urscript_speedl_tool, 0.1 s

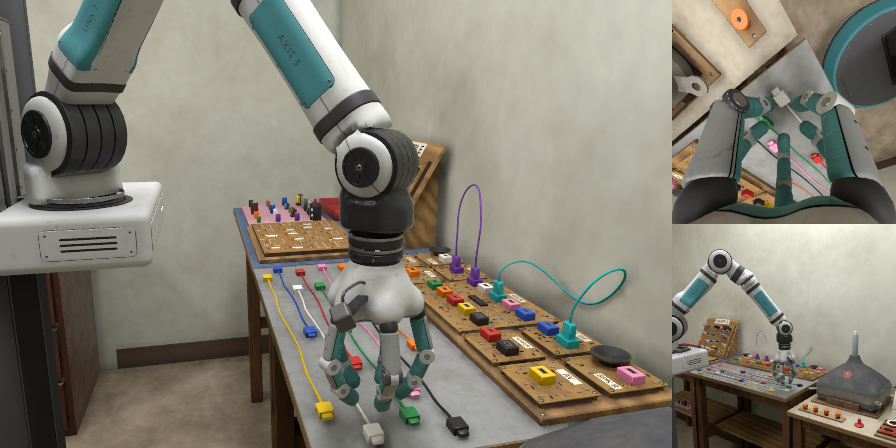R 44 313 562, 0 100 -1, -24 1 97, 42, tips 0 -29 147, 28 -9 147, 17 23 147, -17 24 147, -28 -9 147. Base. Camera 373, 0 22 98, 100 0 0

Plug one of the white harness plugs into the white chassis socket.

speedl(in_tool([0.009, 0.002, 0.070, 0.00, 0.00, 0.00]), a=5)
rq_move(187)
set_thumb([0.000, 0.000, 0.000])
set_index([0.000, 0.000, 0.000])
set_middle([0.000, 0.000, 0.000])
set_ring([0.000, 0.000, 0.000])
set_little([0.000, 0.000, 0.000])
set_base([0.000, 0.000, 0.00])
